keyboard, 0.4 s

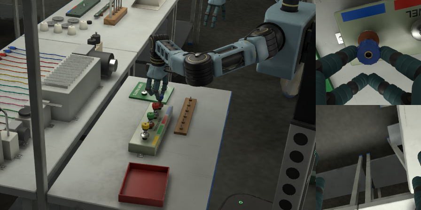R 303 696 2150, 0 100 0, -48 0 -88, 112, tips 19 -66 131, 19 66 131, -19 66 131, -19 -66 131. L 43 878 1729, 0 100 0, -43 0 -90, 21, tips 18 19 130, 19 -19 131, -19 -6 127, -19 6 127. Base. Camera 981, 3 47 88, 100 -6 0

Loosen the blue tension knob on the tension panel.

L> s4 q13 z2 thumb 0 15 5 index 0 -23 9 middle 0 -9 4 ring 0 9 4
